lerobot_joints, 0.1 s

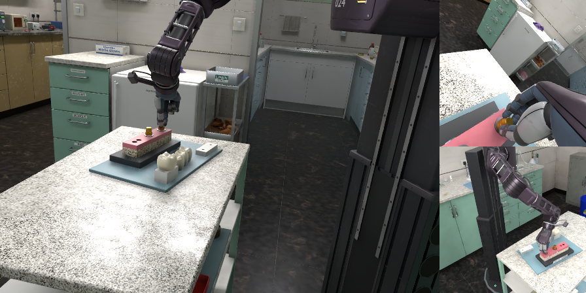R joints 74 52 -121 93 60 -82 162, 396 -362 80, 0 2 -100, -28 -96 -2, 8, tips 14 29 105, 21 49 106, 5 49 105, -8 36 47, -18 35 43. Torso joints 862. Base. Camera 576 609 360, -32 -89 -32, -95 31 8
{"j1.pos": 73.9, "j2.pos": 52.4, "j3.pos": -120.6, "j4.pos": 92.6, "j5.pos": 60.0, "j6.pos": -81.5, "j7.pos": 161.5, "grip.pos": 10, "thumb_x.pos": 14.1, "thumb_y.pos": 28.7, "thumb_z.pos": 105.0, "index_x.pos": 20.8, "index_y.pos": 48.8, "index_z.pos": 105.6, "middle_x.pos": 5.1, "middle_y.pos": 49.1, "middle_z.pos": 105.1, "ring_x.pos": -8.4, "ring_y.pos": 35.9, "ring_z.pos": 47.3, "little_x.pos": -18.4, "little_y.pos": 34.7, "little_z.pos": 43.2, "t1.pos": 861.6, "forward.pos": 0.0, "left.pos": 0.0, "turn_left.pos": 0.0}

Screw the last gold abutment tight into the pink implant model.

{"j1.pos": 74.1, "j2.pos": 52.8, "j3.pos": -121.0, "j4.pos": 93.5, "j5.pos": 58.7, "j6.pos": -81.2, "j7.pos": 160.6, "grip.pos": 8, "thumb_x.pos": 14.1, "thumb_y.pos": 28.1, "thumb_z.pos": 105.0, "index_x.pos": 19.7, "index_y.pos": 49.9, "index_z.pos": 105.6, "middle_x.pos": 5.0, "middle_y.pos": 49.6, "middle_z.pos": 105.0, "ring_x.pos": -8.5, "ring_y.pos": 36.1, "ring_z.pos": 47.2, "little_x.pos": -18.1, "little_y.pos": 34.7, "little_z.pos": 43.1, "t1.pos": 861.6, "forward.pos": -0.1, "left.pos": -0.1, "turn_left.pos": 0.0}
